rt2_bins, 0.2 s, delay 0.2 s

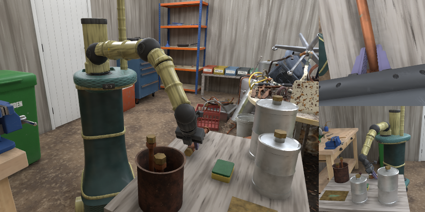R 523 364 33, -37 37 -85, 71 71 0, 21. Camera 1297 -23 500, -91 27 -31, 29 96 0

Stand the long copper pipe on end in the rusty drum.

0 136 122 159 113 109 133 255
